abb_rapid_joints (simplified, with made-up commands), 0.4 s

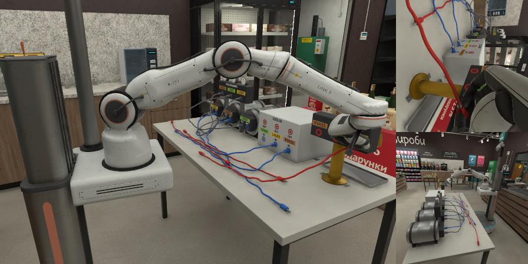R joints 24 60 56 -91 -78 31, 877 -126 991, 76 12 -64, -15 99 0, 6, tips 26 47 154, 26 84 156, 9 64 89, -14 61 79, -32 60 72. Torso joints 591. Base. Camera 39 -839 1362, 28 91 -32, 95 -30 -1
MoveAbsJ [23.6,60.1,56.3,-91.3,-78.0,30.9], v10, fine, tool0;
g_MoveTo 5.7;
Set_thumb [25.7,47.2,154.1];
Set_index [26.3,84.0,155.9];
Set_middle [9.2,64.4,88.7];
Set_ring [-14.3,61.1,79.0];
Set_little [-31.8,59.8,71.9];
Set_torso [590.7];
Set_base [0.0,0.0,0.0];

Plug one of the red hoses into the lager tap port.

MoveAbsJ [23.6,60.1,56.4,-91.3,-78.0,30.8], v10, fine, tool0;
g_MoveTo 10.1;
Set_thumb [24.8,44.8,154.1];
Set_index [25.4,87.9,155.9];
Set_middle [9.2,63.4,96.7];
Set_ring [-14.3,60.1,81.0];
Set_little [-29.8,55.8,75.9];
Set_base [-0.2,0.0,0.0];
